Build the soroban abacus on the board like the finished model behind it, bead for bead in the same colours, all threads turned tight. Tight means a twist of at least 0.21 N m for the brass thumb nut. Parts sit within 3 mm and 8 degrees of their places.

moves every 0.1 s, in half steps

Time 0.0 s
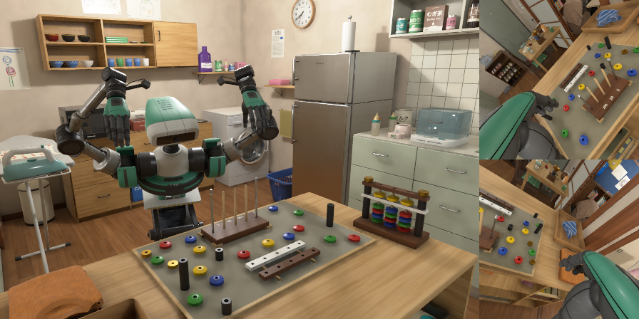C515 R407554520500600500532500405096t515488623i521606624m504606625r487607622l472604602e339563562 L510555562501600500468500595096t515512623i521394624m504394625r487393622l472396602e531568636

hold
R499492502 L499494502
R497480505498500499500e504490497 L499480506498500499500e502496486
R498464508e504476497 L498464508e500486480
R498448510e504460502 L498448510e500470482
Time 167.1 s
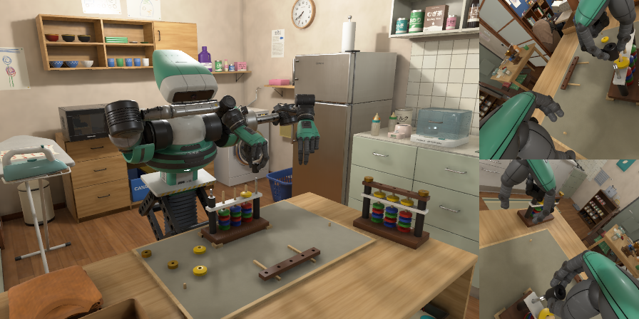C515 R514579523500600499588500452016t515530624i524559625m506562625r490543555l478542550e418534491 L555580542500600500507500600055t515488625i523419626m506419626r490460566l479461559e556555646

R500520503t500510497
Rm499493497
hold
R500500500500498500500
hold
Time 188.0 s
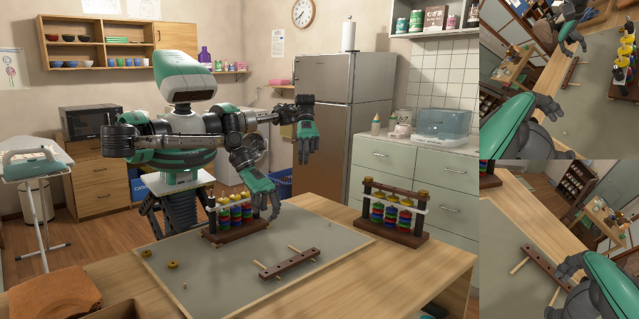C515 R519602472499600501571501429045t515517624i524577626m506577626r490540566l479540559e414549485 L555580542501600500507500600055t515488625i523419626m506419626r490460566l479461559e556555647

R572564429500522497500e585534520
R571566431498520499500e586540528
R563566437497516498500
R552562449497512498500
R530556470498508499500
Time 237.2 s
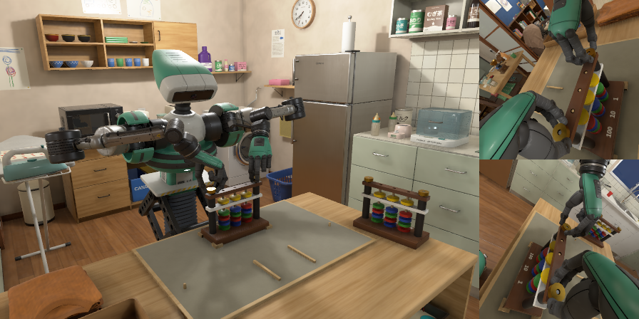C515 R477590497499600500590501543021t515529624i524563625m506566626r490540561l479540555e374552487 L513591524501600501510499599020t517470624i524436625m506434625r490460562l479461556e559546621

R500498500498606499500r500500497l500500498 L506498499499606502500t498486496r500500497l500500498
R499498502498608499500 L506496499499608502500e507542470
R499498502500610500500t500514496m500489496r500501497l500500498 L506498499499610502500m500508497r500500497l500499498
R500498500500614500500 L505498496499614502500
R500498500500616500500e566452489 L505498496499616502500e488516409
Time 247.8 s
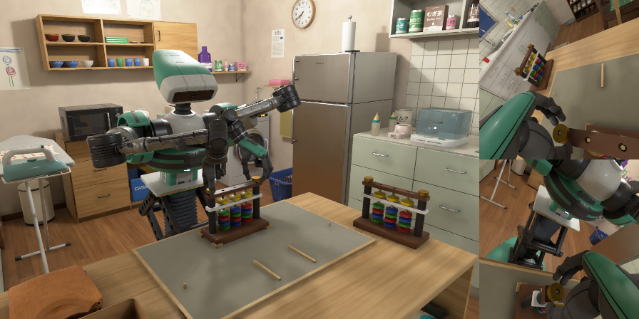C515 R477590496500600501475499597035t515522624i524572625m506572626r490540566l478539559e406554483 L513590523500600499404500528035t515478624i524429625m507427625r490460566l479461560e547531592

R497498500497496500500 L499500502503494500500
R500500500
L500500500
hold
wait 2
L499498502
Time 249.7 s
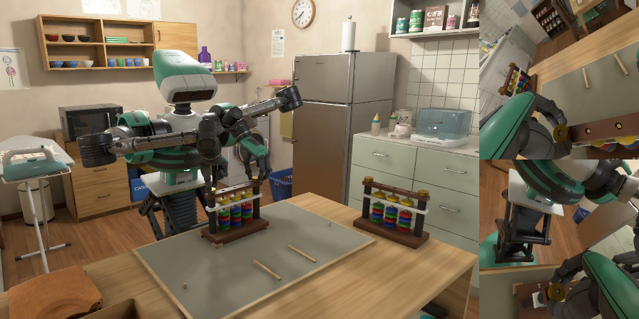C515 R477590496500600500505500600023t515528624i524564625m506568625r490540566l478539559e397554483 L513590523500600500417499556024t516472625i524436626m506432625r490460566l479461560e552533602

R500498503500620500500t502514496i499493498m500492498e392494512 L502500504500620500500t499485495i499510497m500508497l501500497e540552604
R502498501500618500500t502515495i499493497m500491497r500500497 L504500505497618500500t499485496m500508498r500500497
R502498501500614497500i498493498r500500497l501500498 L504498505497614500500r500500497l501499497
R500498503500608497500l500500498 L505498504499610502500r500500497e510540550
R500498503501606498500t501515496r500500497l500500498 L504498501499606502500m499508497l500500498
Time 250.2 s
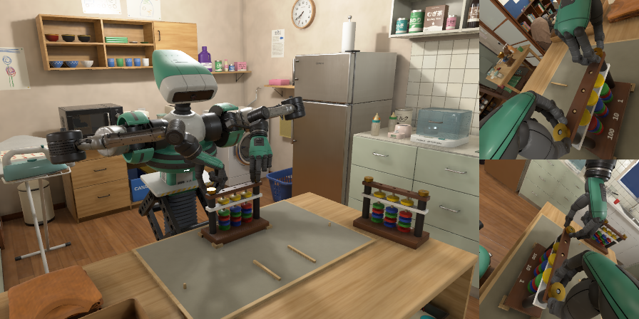C515 R477590497500600499586501551021t515530624i524564625m506567625r490540561l479540555e374552487 L513590524500600501501499600020t517470624i524436626m507433625r490460562l479461556e559545621

R502498501500606500500i499492498l500500498 L504498501499606502500r500500497l500500498
R502498501500608500500r500501497l500501498e486474509 L504500501499608502500e507542468
R500498500500610500500 L506498499499612502500t498486496r500499497l500499498
R501498498501614498500 L505498496499614502500
R501498498500616500500m500490497r499501499l500501498e564456487 L505498496499616502500
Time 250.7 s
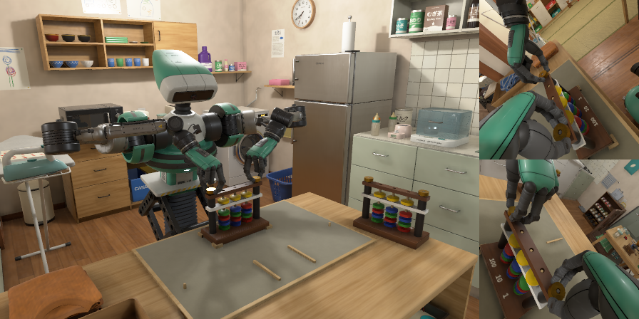C515 R477590497500600500588500453020t515530624i524564625m506567625r491541558l479541553e372546489 L514590524501600500586499552020t516470624i524436625m506434625r490459558l479460553e560554613

R501498498502618501500 L502498497500620503500r499499498l500499498
R501498498502620501500e613444491 L502500497502622501500e469504390
R501498498502622501500m499490496r500501499 L502498494500622500500e460488393
R498498499499606502500 L501498496500606500500r500498499
R497498500499564502500 L500498497502564501500
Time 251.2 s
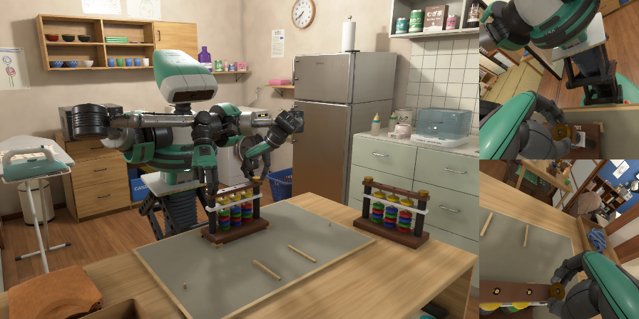C515 R478590496500600500509500400020t516530624i524564625m506567625r490542556l478541551e397535488 L514591523500600500590500456020t516470624i524436625m506434625r490458556l478459551e553554589

R497498500 L500498497502526501500
R497498500500504500500
R497498500
hold
L498500499
Lt498487496l500499500
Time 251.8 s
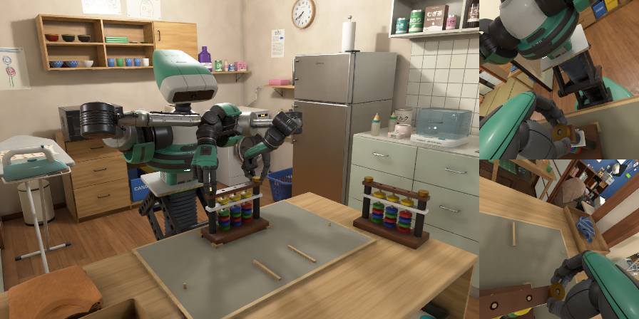C515 R478590496500600499498499400020t516530624i524564625m506566625r490542556l478541551e400534488 L514591523499600500584501446020t516470624i524436625m506433625r490457556l478459551e551555586

hold
L498498499
hold
Rt499508498i499496499m500496499 L498498499500498500500t499493498i499505499m500504499
R498498499500496500500t500501500i500501500m500500501 L498498496500496500500t501500500i500499500m500501500
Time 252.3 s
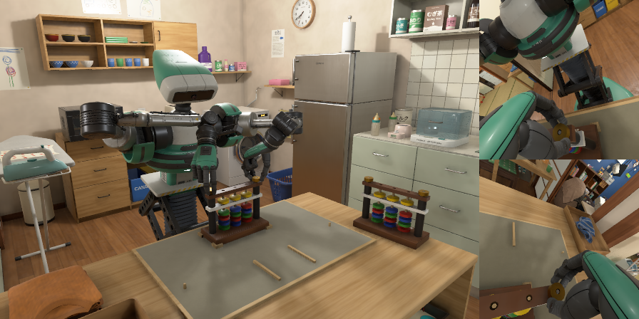C515 R478590496500600499498499400021t516529624i524564625m506567625r490542556l478541551e400534488 L514591523499600500585501447021t515470624i524436626m506433625r490457556l478458551e551555586

R498498499500490500500t500499500m500501500 L498498496501490498500t500501500m500499500
R498498499502482501500t500499500i500502500m500502500 L498498496501482498500t500502500i500499500m500499500
R498498499503458500500t500498500i500502500m500502499 L498498499501458498500t499502500i500499500m500498500
R497500500501422498500t500498500i500503500m500503500 L497498500500422500500t500503500i500498500m500498500e530500567
R496500502498392499500t499495500i500506500m500504500r500500503l500500502 L499500502500392500500t500505500i499493499m500495499r500502503l500501501
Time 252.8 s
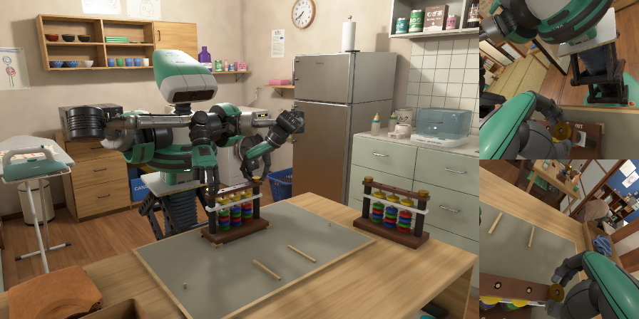C515 R477590496499600500536500407029t517525625i525567626m506570625r490542556l478541551e392537487 L514591523500600500598500483028t515473624i525432626m506429626r490457556l478458551e554555592

R496498502498380499500t498495499m500502500r500499504l500499503e384546509 L498498503500380500500t500505500r500501503l501503503e533490607
R497498500500380500500r500497505l501498506 L496498502500380500500m500498500r500502506l501502506
R500498500501384498500t499499500i499501500r500499506l500499504 L496498502500384500500t500502500i500499500m500501500r500501503l501501504
R500500500500388497500 L498500503500388500500i500501500r500503504l500500502
R498500499500390497500m501500500r500501503l500500502 L499500502500392500500r500502503l500500502e502472568
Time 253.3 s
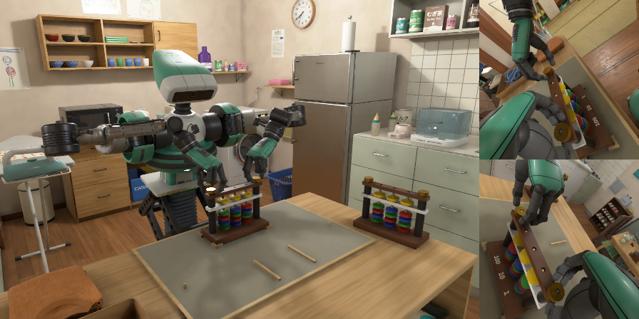C515 R477590497498600499598501478035t515521625i524572626m506571625r490541564l478540556e371548489 L514591524500600501568499573035t515478624i524427625m506427625r490460562l478460556e560552616

R498500499500394497500r500500502 L499498502498394499500r500501503
R500500497501394498500e518518489 L497498500498394499500
R501500498501394498500l500500502 L497500500499394502500r500499502l500500502
R502498497501392498500r500500501 L500500497499390502500
R501498498501388498500e577508477 L501498496500386500500e487454443
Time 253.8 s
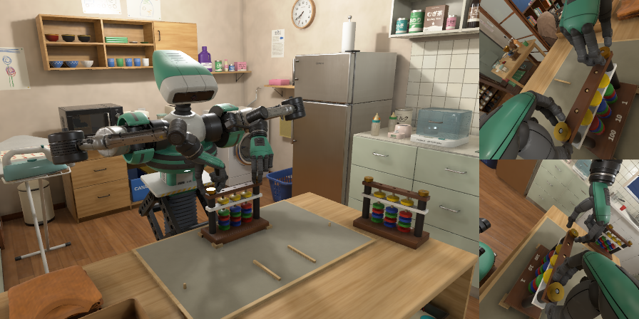C515 R477590497500600499576501565035t515522625i524572626m507571625r490540566l478540559e377553486 L513590524500600500484500599035t515478624i524428625m506428625r490460565l478460559e559545620

R498500499500384500500 L498498496500384500500
R498500499500382500500l501499500 L498498496501380498500l501501501e467442399
R501502498500380500500 L500500497501378498500
R501502498500380500500e610498499 L500500497501378498500e447458386
R501502498499408502500 L498500499501408498500
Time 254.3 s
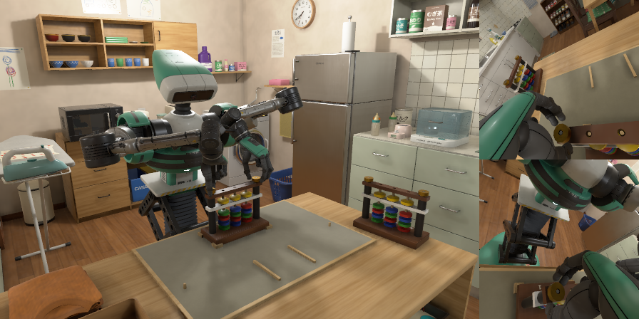C515 R477590496501600501486499599035t515522625i524572626m507571625r490540566l479539559e401554483 L513591523500600499408500539035t515478624i524428625m506428625r490460566l479461560e551533597

R500498500499452502500 L497498500503452500500
L498500503503486500500
hold
L499500502
Rt500504500i500496500m500497500 Lt500498500i500502500m500502500
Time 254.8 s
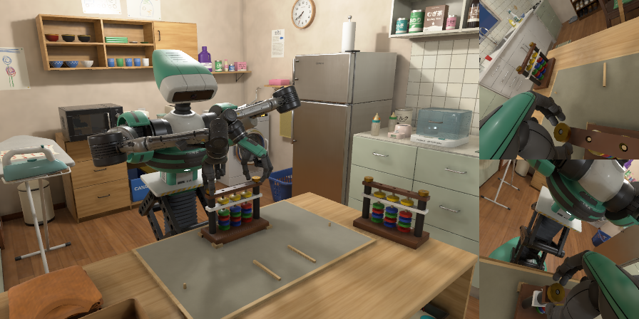C515 R477590496500600500474500597035t515522625i524572626m507571625r490540566l479539559e407554483 L513590523500600500404500528035t515478624i524428625m506428625r490460566l479461560e547532592

R500500500500504500500t500506500i500495500m500495500 L500500500502504501500t500496500i500504500m500504500
R500500500498506499500i500494500 L500500500500506500500
R499500502498508499500t500505500i500494500m500495500 L500500500500508500500t500497500i500504500m500504500
R499500502500508500500t500505500i500494500m499500500 L499500502500508500500t500497500i500504500m500504500
R500500500500512500500t500502499i500499499m499499499 L500498500500512500500i500504500m500504500
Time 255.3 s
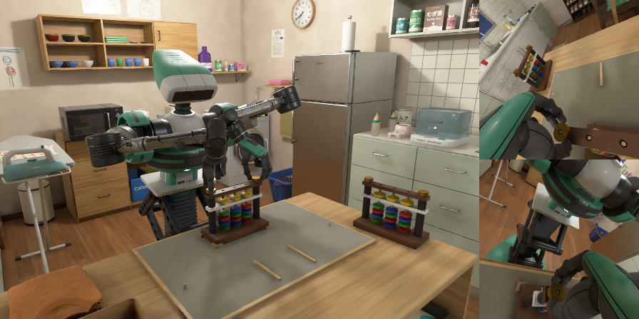C515 R477590496500600500479500598024t515527625i524565626m507567626r490540566l479539559e405554483 L513591523500600500406500533026t515473624i524433625m506432625r490460566l479461560e548532593

R500500500500526500500t501509497i500497498m499496498r500500498l500501499 L500498500500526500500t500497500i500504500m500499500
R500500500500562500500t501513496i499495498m500493498r500500497l501500497e447498498 L500500500500560500500t500501500i500499500m501500500e527512555
R499500502500596500500t501512497m500494498 L500500503500594500500t500494499i500502500m500503499r500500499l500500499
R500498503500614500500r500500497l501500497e396494506 L501498506499614502500t500489497i499504499m500507498r500500497l500500497e544538609
R500498503500618500500t501511497i499493498m500493498r500500497l500500497 L502498504499620502500t500483495i499508498m499508497l501500497
